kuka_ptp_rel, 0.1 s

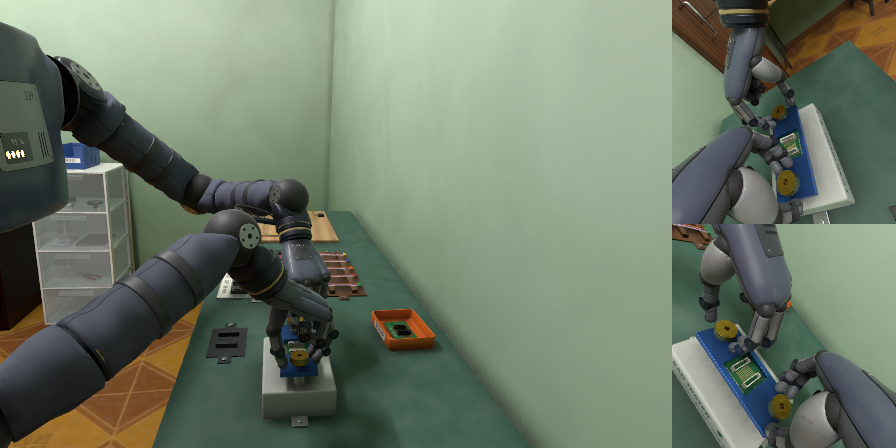R joints 31 23 -48 108 23 -77 27, 509 -48 89, -1 -2 -100, 89 45 -1, 35, tips 14 22 124, 24 72 125, 6 72 125, -10 42 58, -21 41 52. L joints 40 33 -52 99 66 -66 -26, 499 73 89, 0 0 -100, -32 95 1, 36, tips 15 -22 124, 24 -73 125, 7 -73 125, -10 -42 58, -22 -41 52. Torso joints 754. Base. Camera 519 -660 446, 6 97 -24, 100 -5 4

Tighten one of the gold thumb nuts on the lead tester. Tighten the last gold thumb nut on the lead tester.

R: PTP_REL {A1 2.76, A2 1.64, A3 -1.14, A4 -3.14, A5 10.81, A6 3.14, A7 -13.32}
R: GRIP(41.9)
R: SET_ring({ring_x 0.0, ring_y -0.8, ring_z 1.9})
R: SET_little({little_x 0.6, little_y -0.8, little_z 1.7})
L: PTP_REL {A1 -2.64, A2 -1.20, A3 1.16, A4 3.28, A5 -10.36, A6 -2.35, A7 13.71}
L: GRIP(41.8)
L: SET_ring({ring_x 0.0, ring_y 0.5, ring_z 1.8})
L: SET_little({little_x -0.1, little_y 0.2, little_z 1.1})
